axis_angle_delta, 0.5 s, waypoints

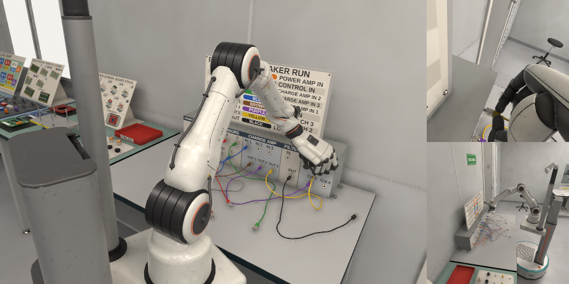R 728 116 118, 30 6 -95, 31 -95 4, 0, tips 23 54 154, 26 81 157, 9 64 89, -15 61 79, -32 60 72. Base. Camera -214 -495 705, 54 74 -41, 82 -58 3

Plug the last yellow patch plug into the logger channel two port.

position: 1.2 0.5 0.2; rotation: 0.04 -0.55 0.83 0.4; thumb: 0.5 2.0 -1.1; index: 0.4 -2.1 -1.4; middle: 0.0 0.0 0.0; ring: 0.1 0.0 0.0; little: 0.1 0.0 0.0
base: 0.0 0.0 0.0
